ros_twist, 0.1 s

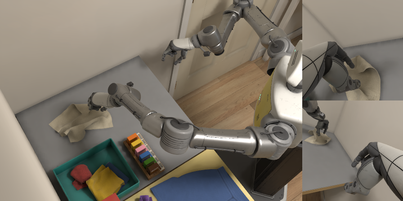R 572 -160 133, 30 25 -92, 92 16 34, 30, tips 13 19 134, 16 83 135, 7 47 80, -11 43 72. L 834 158 73, 24 2 -97, -97 -8 -24, 21, tips 14 -25 134, 17 -77 135, 6 -47 81, -11 -44 72. Base. Camera 452 919 1504, 9 -52 -85, -96 -26 6

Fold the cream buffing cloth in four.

right_twist: {linear: {x: 0.000, y: 0.000, z: 0.000}, angular: {x: 0.00, y: 0.00, z: 0.00}}
right_gripper: {position: 0.030}
right_thumb: {thumb_x: 0.000, thumb_y: 0.000, thumb_z: 0.000}
right_index: {index_x: 0.000, index_y: 0.000, index_z: 0.000}
right_middle: {middle_x: 0.000, middle_y: 0.000, middle_z: 0.000}
right_ring: {ring_x: 0.000, ring_y: 0.000, ring_z: 0.000}
left_twist: {linear: {x: 0.067, y: -0.019, z: -0.015}, angular: {x: -0.02, y: -0.20, z: -0.61}}
left_gripper: {position: 0.022}
left_thumb: {thumb_x: 0.000, thumb_y: 0.000, thumb_z: 0.000}
left_index: {index_x: 0.000, index_y: 0.000, index_z: 0.000}
left_middle: {middle_x: 0.000, middle_y: 0.000, middle_z: 0.000}
left_ring: {ring_x: 0.000, ring_y: 0.000, ring_z: 0.000}
cmd_vel: {linear: {x: 0.000, y: 0.000}, angular: {z: 0.00}}
